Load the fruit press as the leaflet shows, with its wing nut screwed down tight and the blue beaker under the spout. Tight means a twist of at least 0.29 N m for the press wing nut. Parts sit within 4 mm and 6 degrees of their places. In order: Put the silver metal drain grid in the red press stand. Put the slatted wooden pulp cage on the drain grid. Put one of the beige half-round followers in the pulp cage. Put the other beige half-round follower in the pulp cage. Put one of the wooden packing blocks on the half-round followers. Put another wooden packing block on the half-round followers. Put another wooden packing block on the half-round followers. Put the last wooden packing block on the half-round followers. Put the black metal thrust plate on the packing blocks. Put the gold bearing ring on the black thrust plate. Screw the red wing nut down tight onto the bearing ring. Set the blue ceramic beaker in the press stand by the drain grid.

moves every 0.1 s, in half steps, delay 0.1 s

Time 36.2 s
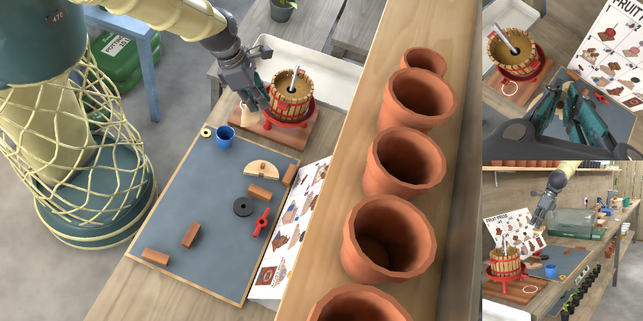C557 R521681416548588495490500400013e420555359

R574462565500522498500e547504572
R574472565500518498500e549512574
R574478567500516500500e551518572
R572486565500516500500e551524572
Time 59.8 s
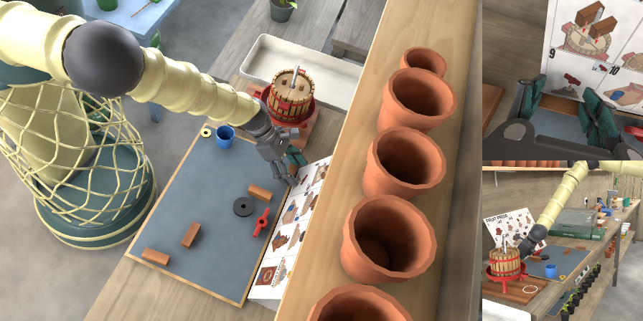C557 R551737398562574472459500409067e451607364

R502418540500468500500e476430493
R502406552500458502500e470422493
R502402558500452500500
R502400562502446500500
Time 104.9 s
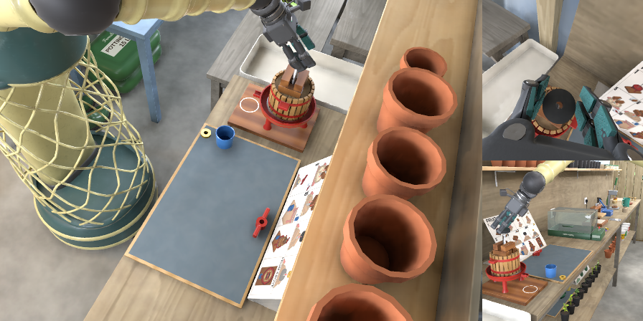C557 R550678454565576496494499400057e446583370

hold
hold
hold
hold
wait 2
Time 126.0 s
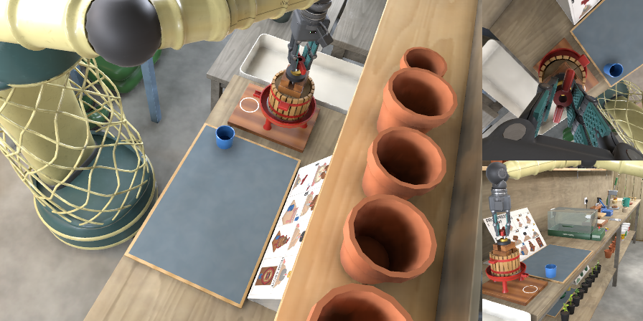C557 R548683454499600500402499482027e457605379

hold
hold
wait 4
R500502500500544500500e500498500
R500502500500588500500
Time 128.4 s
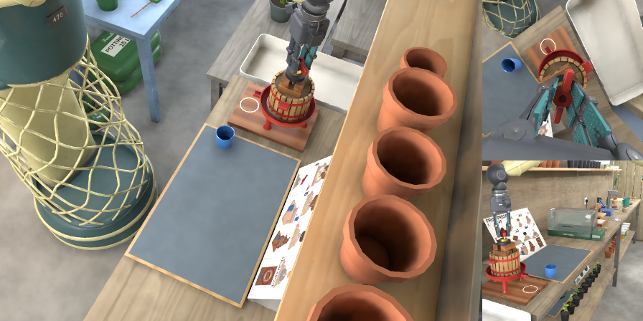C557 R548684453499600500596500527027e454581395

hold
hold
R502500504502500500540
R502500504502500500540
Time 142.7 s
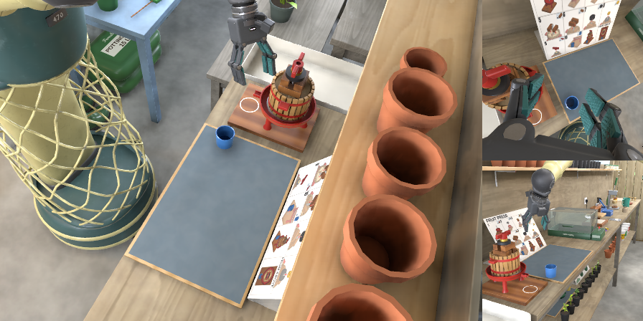C557 R516683436527585455414500448075e444575374

R463578481486458489500e502512490
R469582485488464490500e508522492
R470582487490466490500e512530494
R472580487492468488500e514536493
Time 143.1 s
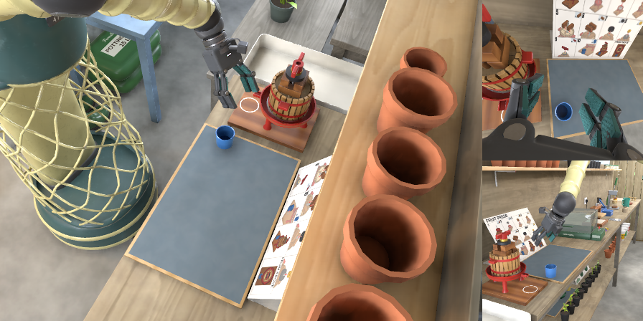C557 R508700432548577458435499424075e444577372

R472580489492470488500e518544495
R474578489492470488500e518550491
R476574489494472490500e515552485
R480558491496478492500
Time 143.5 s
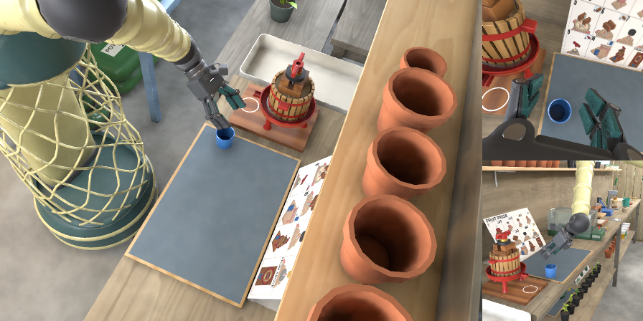C557 R502718429563570467454500411075e447586371

R486538493498486494500
R492520498
R496506502500498500500
hold
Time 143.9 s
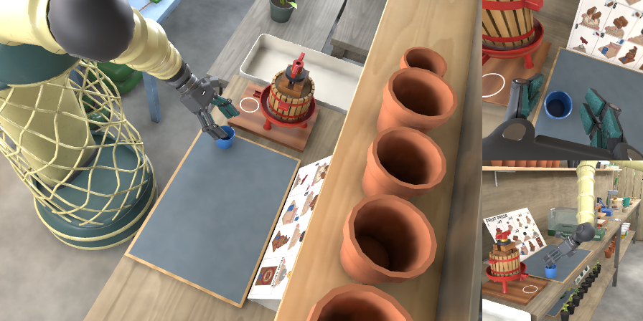C557 R500725428568567472462500407075e449593369

R500498500
hold
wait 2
R504512498
R508524496
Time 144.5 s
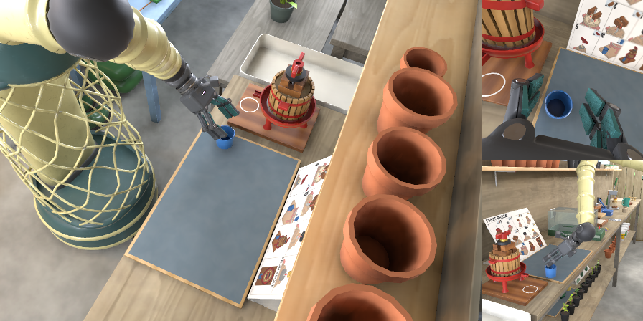C557 R500725428568568472462500407075e449593369

R508532496e510530500
R506532496e508532496
R502528498
R500522500
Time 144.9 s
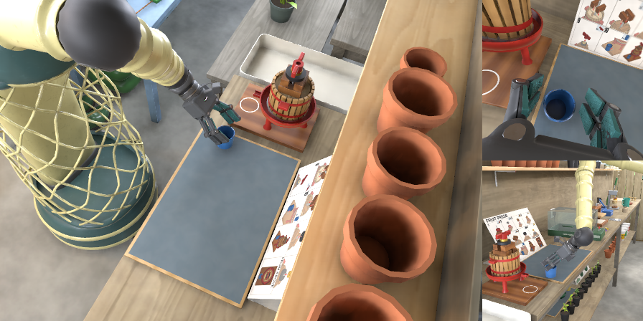C557 R501731427568568472462500407075e451599369

hold
R500502500
R500500500
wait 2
R500500500500500500460
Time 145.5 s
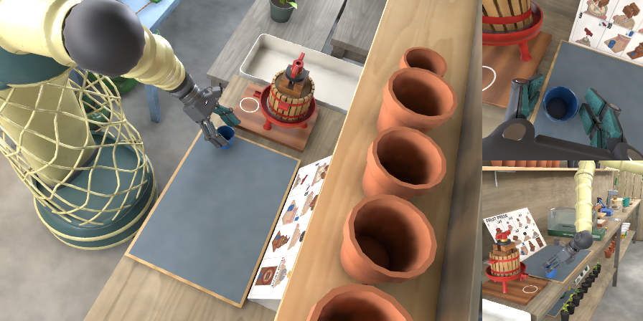C557 R501734427568568472463500407075e452601370

R500500500500500500460
R500500500500500500460
R500500500500500500460
R500500500500500500490
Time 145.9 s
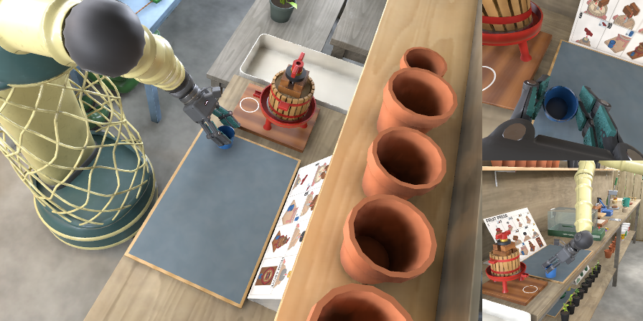C557 R501734427568568472463500407056e452601369

R500500500500500500490
R500500500500500500490
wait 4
R502484504
R504470512
R509466536e505478526
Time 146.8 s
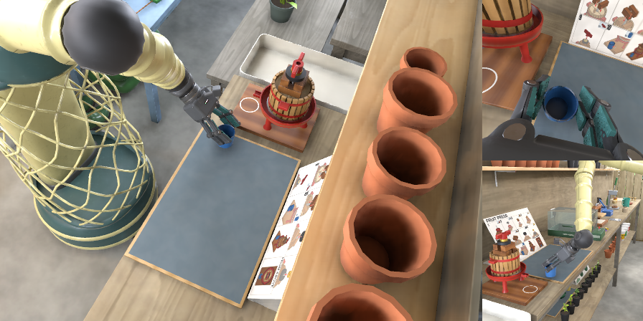C557 R502732427568568473463500407056e452600370

R514468565e514488541
R521478585e524500561
R526490597e529512571
R524500599e531522575
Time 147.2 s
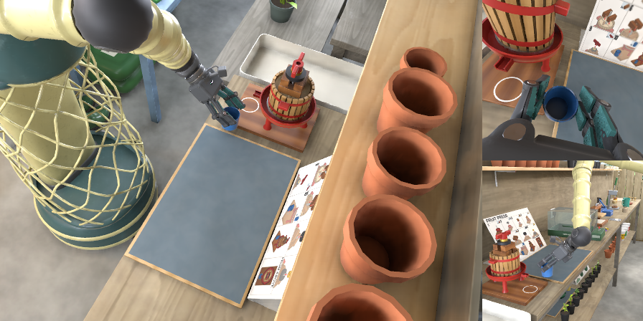C557 R505727442568568472462500407056e454597378

R522506595e529526573
R521508585e524528565
R517508573e519544539
R514508555e514556507
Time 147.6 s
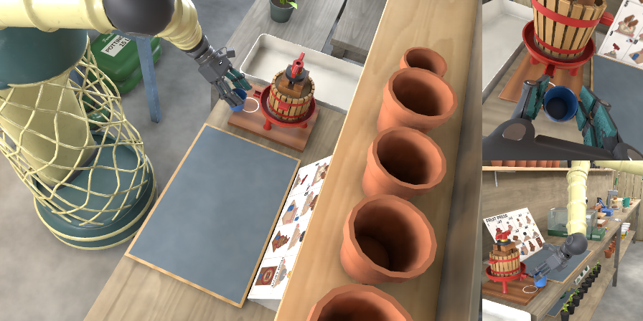C557 R511728462568567472462500407056e461602394

R509506534e510544504
R503504516e504518504
Re500504500
hold
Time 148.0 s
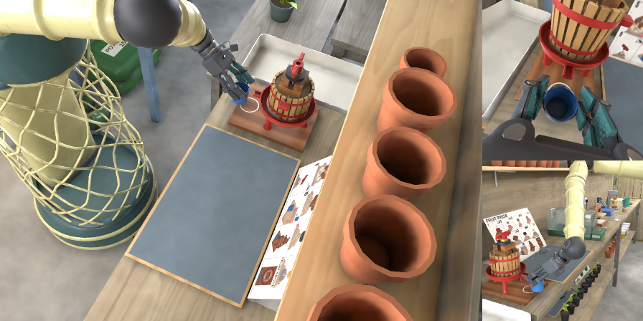C557 R512730469568567472463500407056e463610396

hold
hold
hold
hold
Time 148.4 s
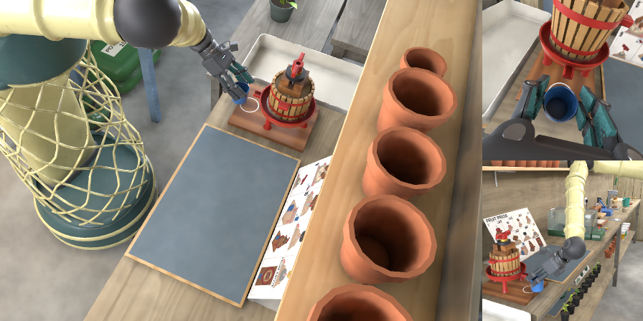C557 R512729468568568473463500407056e463610396

hold
hold
R512504494
R525508487
R531508485e500508492
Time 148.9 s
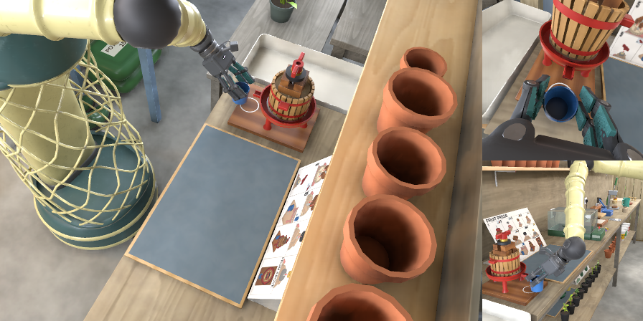C557 R513729468568568473463500407056e463611396

R531506485e499506486
R527506487e498504490
R516506493e500504498
R508504496e500500498
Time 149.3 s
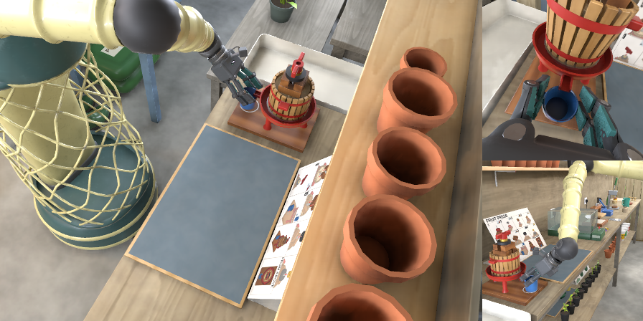C557 R520732465568568473463500407056e463612394

Re500502498
hold
hold
hold
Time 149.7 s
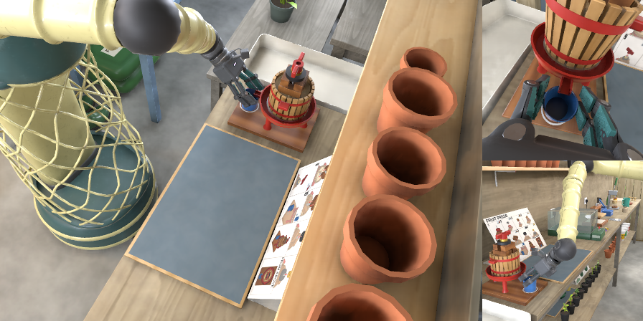C557 R521732464569567473463500407056e463613394

hold
hold
R500500500500500502518
hold
hold
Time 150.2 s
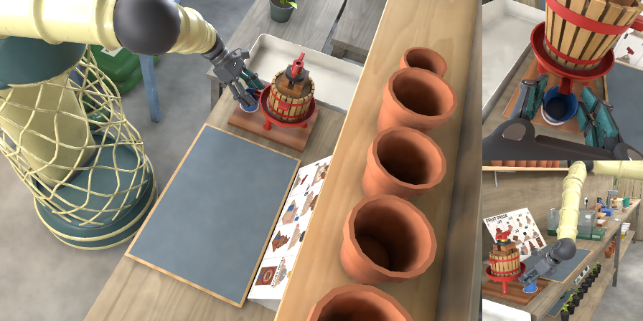C557 R521732464568568473463500407069e463612394

hold
hold
hold
R490488506
R476474509
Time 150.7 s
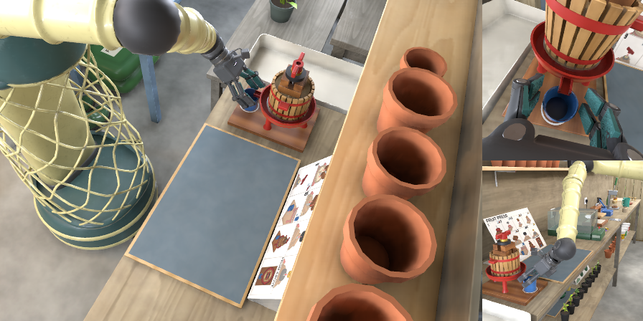C557 R521732464568568473463500407074e463612394

R463456515e494468500
R453442520e492462500
R453428520e488448498
R455420518e484442497
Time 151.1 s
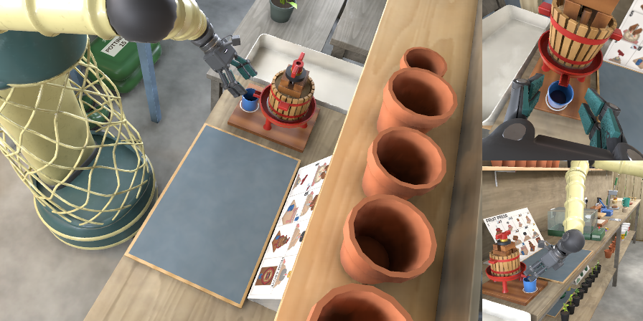C557 R512721468568568473463500407074e461605394

R461418515e482440497
R465424515e482444495
R476442511e486460497
R484462507e492478500
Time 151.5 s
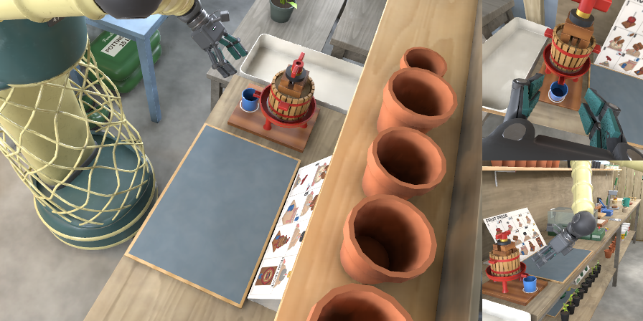C557 R504704472568568473463500407074e458593393

R494482504
hold
R500500500
hold
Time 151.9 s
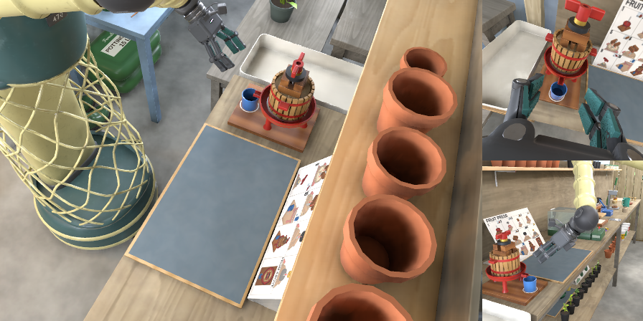C557 R502701472568568473463500407074e457590392

R500500500
hold
hold
hold
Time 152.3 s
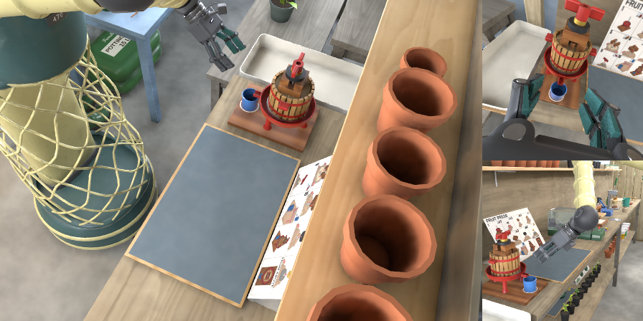C557 R502701472568568473463500407074e456590392

hold
hold
hold
hold
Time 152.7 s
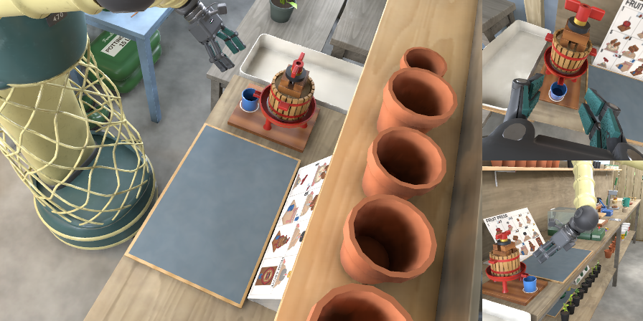C557 R502701472568568473463500407074e456590392

done
